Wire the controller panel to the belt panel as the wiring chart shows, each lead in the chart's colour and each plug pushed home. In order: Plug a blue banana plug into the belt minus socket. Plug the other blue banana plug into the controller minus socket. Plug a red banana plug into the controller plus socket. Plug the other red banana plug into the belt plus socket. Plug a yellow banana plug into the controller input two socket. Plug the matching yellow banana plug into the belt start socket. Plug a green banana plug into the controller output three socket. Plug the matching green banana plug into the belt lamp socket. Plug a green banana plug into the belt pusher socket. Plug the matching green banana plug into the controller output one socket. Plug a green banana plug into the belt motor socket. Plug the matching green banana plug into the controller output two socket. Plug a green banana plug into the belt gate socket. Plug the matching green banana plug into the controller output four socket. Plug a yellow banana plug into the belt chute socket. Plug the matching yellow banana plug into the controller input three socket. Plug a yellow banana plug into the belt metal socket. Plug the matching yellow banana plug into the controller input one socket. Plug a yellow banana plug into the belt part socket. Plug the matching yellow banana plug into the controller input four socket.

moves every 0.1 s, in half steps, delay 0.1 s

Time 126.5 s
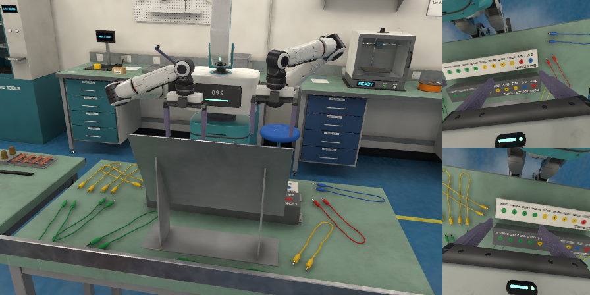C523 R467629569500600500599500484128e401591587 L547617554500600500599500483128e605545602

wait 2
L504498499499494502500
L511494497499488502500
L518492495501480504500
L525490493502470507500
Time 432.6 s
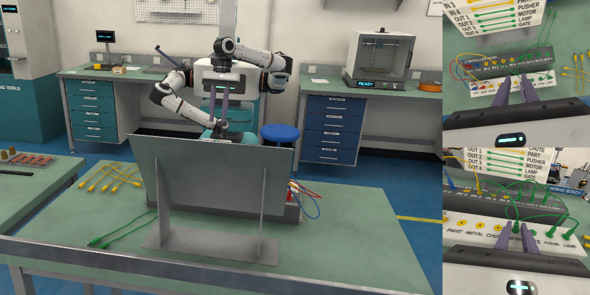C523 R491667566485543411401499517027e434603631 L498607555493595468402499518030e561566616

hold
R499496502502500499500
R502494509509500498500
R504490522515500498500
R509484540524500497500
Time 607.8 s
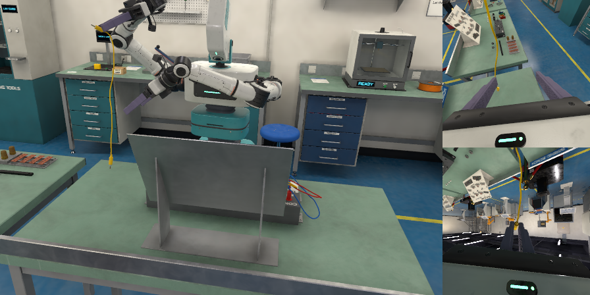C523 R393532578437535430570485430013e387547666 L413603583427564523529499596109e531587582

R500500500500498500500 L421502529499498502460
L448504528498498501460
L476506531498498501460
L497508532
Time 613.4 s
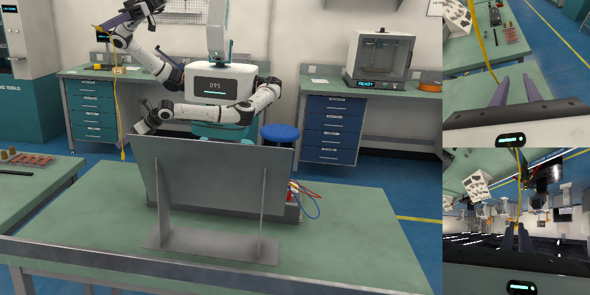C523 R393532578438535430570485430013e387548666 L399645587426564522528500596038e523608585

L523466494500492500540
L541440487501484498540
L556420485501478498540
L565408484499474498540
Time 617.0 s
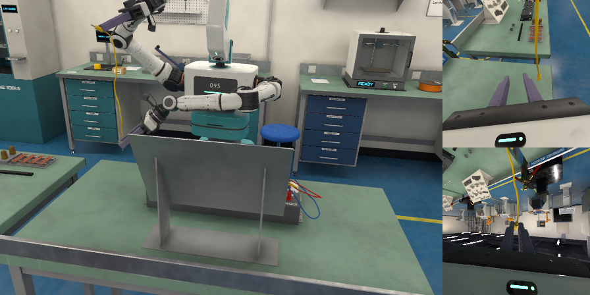C523 R393532578438535430570485430013e387548666 L400644585424564491489500599038e526594583

L507504477
L506502479
L505502483
L504500487
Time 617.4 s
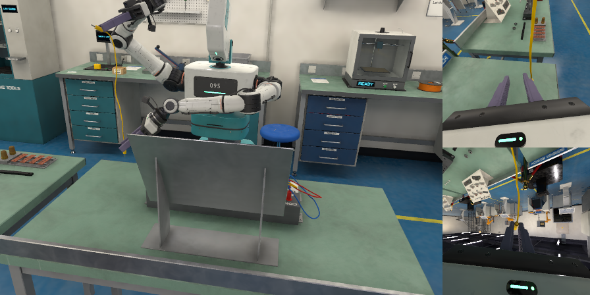C523 R393532578438535430570485430013e387548666 L402645579424564492489500599038e528595582

L502500492
hold
L501502498
hold
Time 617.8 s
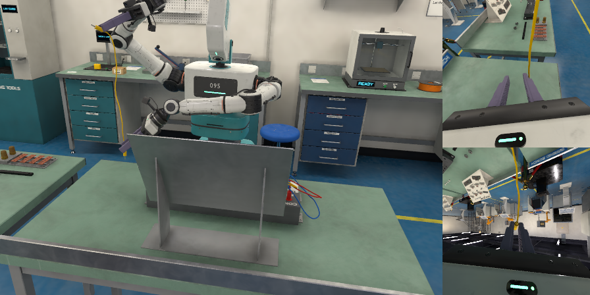C523 R393532578438535430570485430013e387548666 L403645577424564492489500599038e529596582

hold
hold
hold
hold
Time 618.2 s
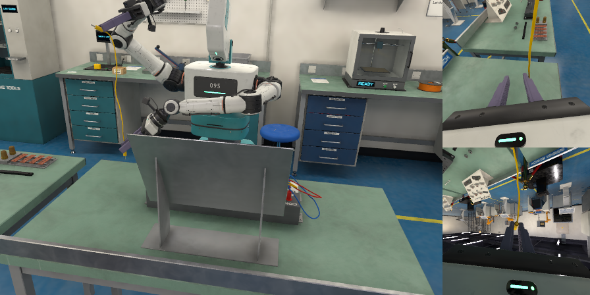C523 R393532578438535430570485430013e387548666 L403645577424564491489500599038e529596582

hold
hold
L512500501
L527500502
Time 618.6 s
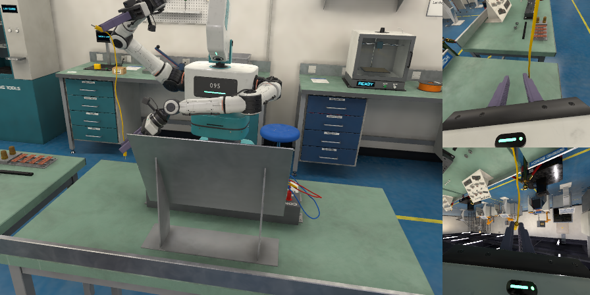C523 R393532578438535430570485430013e387548666 L403645577424564491489500599038e529596582

L538498499
L541498502
L527500514
L511500526
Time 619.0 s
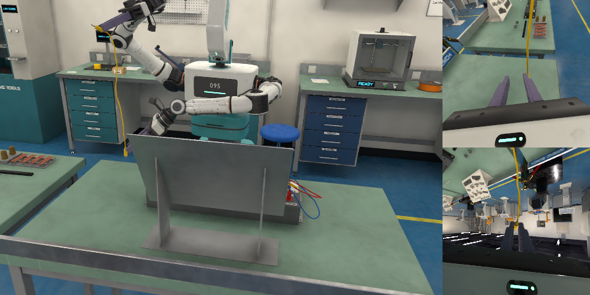C523 R394532578438535430570485430013e387548666 L410645577424564491489500599038e536595579

L499498537
L494496542
L487496531
L480498513
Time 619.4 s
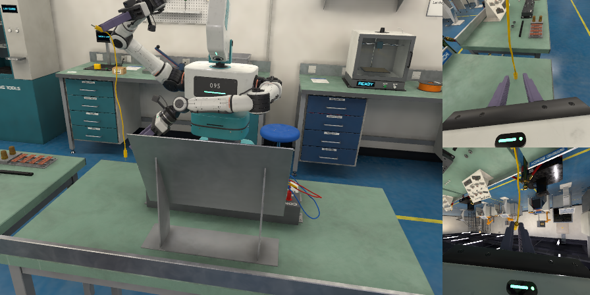C523 R393532578438535430570485430013e387548666 L410644586424564491489500599038e535594580

L466500503
L457502498
L461500497
L474500497
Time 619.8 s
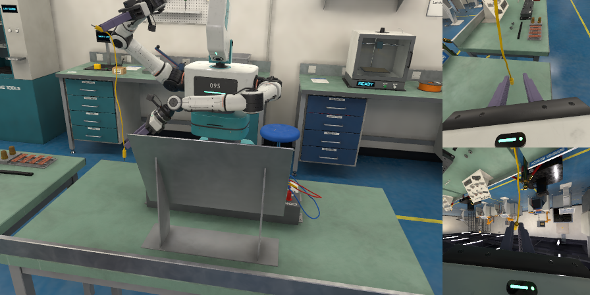C523 R393532578438535430570485430013e387548666 L404644586424564491489500599038e529594582

L488500497
L496500499
hold
hold
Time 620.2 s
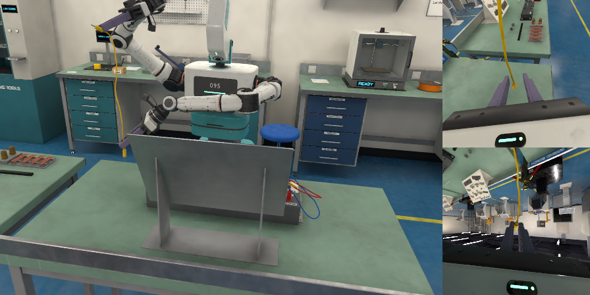C523 R394532578438535430570485430013e387548666 L400644586424564491489500599038e526595583

L500500500
hold
L500500500500500500487
L502506499e500492500
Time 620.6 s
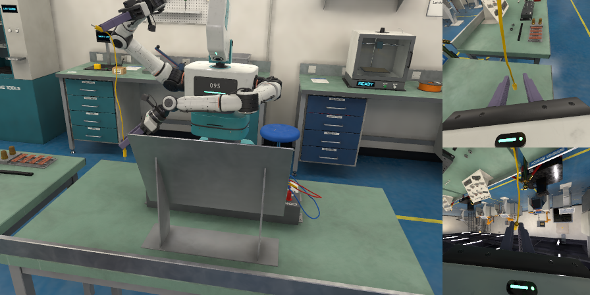C523 R393532578438535430570485430013e387548666 L400644586424564491489500599038e526595583

L505514497e502498499
L508524494
L510532495
L508526494
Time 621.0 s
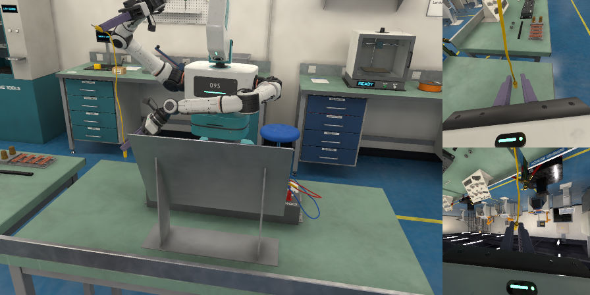C523 R393532578438535430570485430013e387548666 L401648585424564491489500599025e527595583

L506518495
L503510497
hold
hold
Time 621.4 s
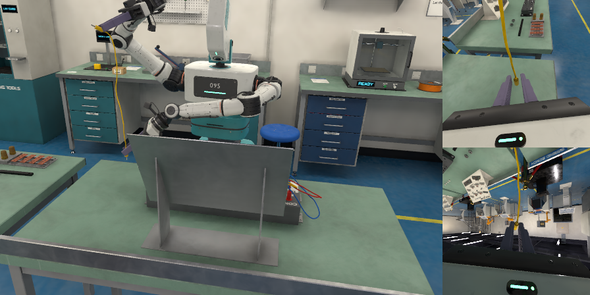C523 R393532578438535430570485430013e387548666 L402652584424564492489500599025e528598582

L500500500500500500475
hold
hold
hold
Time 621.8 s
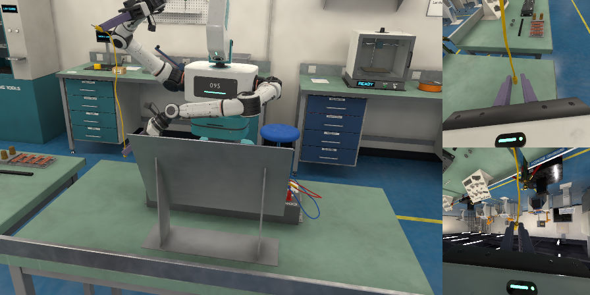C523 R393532578438535430570485430013e387548666 L402652584424564492489500599017e528598582

hold
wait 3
R498502501 L518492497
R493506502 L539482488
R489510503 L566470480
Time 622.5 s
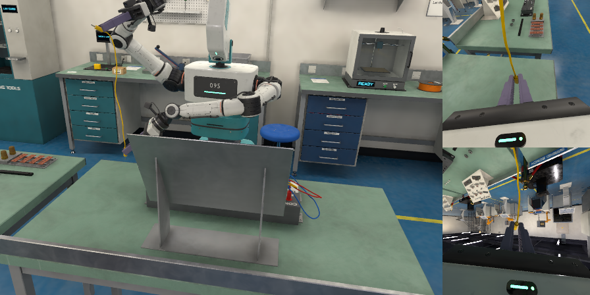C523 R393532578438535430570485430013e386548667 L405651583424564491489500599012e532597580

R484514504 L589462472
R484516506 L603456468e604466480
R481518507 L608452467
R481524507 L607452469
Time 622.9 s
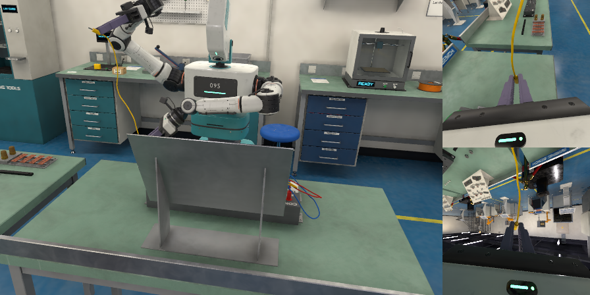C523 R390535579438535430570485430013e383551669 L425642577423563491488500599012e554591576

R482536505 L602454472
R484562504e474528517 L588456476
R485588502e469538520 L578460481
R487608502 L569460485
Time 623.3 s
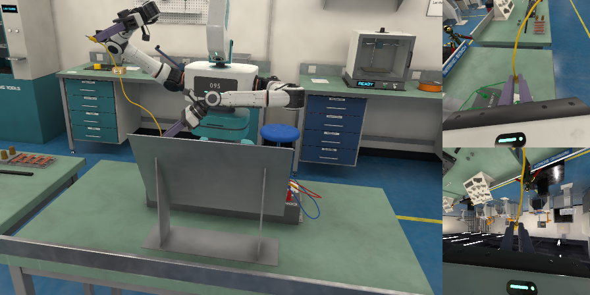C523 R386546580438534430570485430013e377558672 L446632572423564491488500599012e575587579

R489618503 L566460488
R489620501 L564460488
R491618502501502496500 L563464485501498498500
R504604499495502488500 L562474474501488496500e550486523
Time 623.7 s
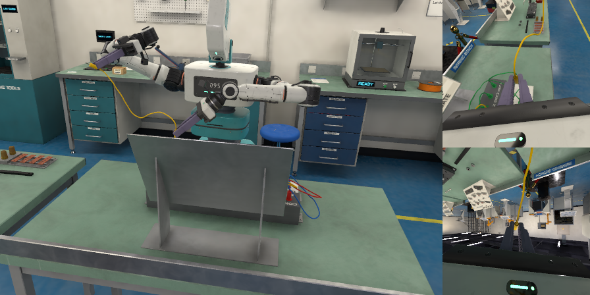C523 R384568580438534430570485430013e372567675 L459624569424564491488500599012e585586582

R520584497490502478500 L560486459504476493500e539478522
R539558495483506464500 L559504442505460489500
R557538492477508451500 L557520427506446487500
R565528490475508445500e506494481 L557526421505438489500
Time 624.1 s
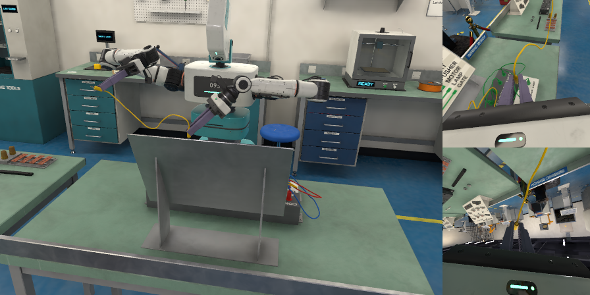C523 R389588580443540428562464430013e370574673 L474622559431569476466498594012e594581587

R568524489475510443500e506490481 L559526419503436490500
R570522489476512441500e507492475 L559526421500434494500
R569524491478514439500e507494475 L555526425499434496500
R567524491480514440500 L548534435496438499500
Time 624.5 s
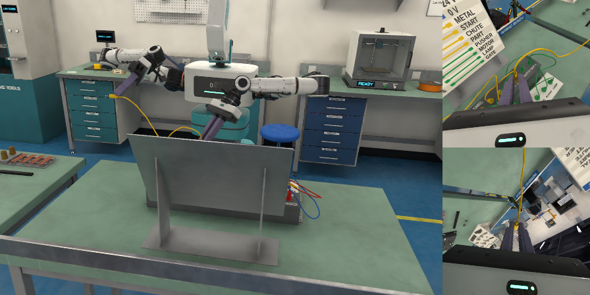C523 R404593577456548424532430436013e372572667 L487628542453573450426499567012e592578586

R567522491482514441500 L544544444492442500500
R570522489485516439500 L536558456491446504500
R570522489486518440500 L529566467490450505500
R567522491488518440500 L521566479491464504500e460528480
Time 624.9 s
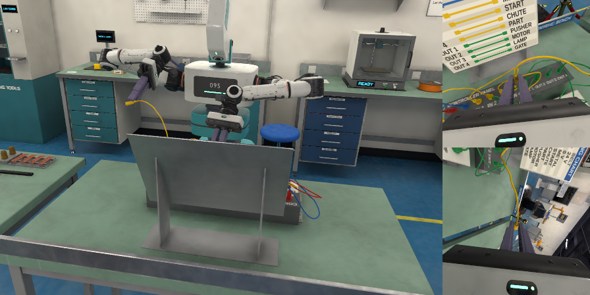C523 R418597576468555423495417444013e373572662 L495636531475570433406500535012e586581583

R567522491489518438500 L512560489494480500500e471526485
R569522493493520440500 L505548497498490499500e482522491
R569522493495522440500 L500538500e489514495
R571522492497522439500 L500522500e499510498
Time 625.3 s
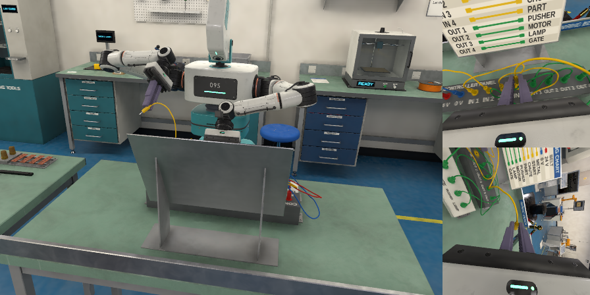C523 R434603574485561422445429455013e376573653 L498650528488566426401500516012e579587580

R569522491499522439500 L500510500
R569522493503522440500
R569522493505522441500
R567520493507524442500e515514469
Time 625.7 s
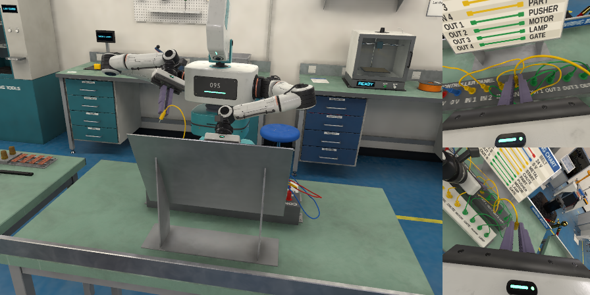C523 R450608572500565424413463467013e380577645 L498652528488567426401500516012e579588579

R562518493508522446500e514514473
R545514495506516460500e512512481
R528508498503510476500e506512487
R515504500501504488500e502508494
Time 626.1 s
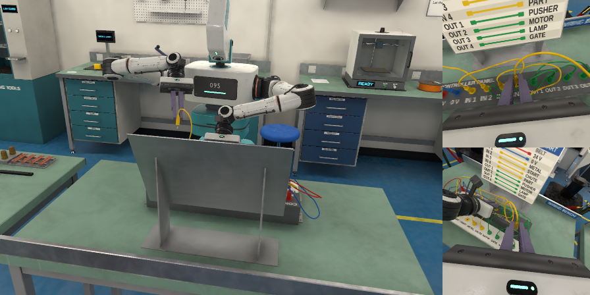C523 R461611571511567427402494480012e382579641 L498652528488567427401500516012e579588579

R506500500499502496500
hold
R500500500500500500500
hold
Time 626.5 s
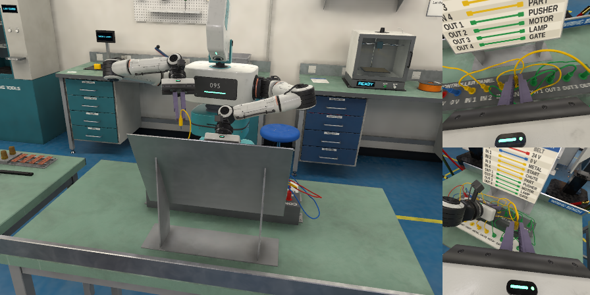C523 R463612571513567427402500482012e382579640 L498652528487567427401500517012e579588579

hold
hold
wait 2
L500502508
L499502518
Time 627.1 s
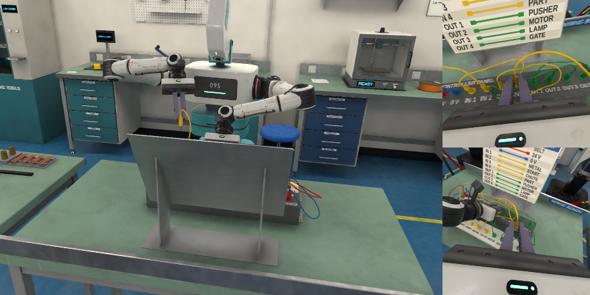C523 R463612571513567427402500482012e382580640 L498652528487567427401500517012e579588579

L493502529
L490502535
L489502532
L491502522
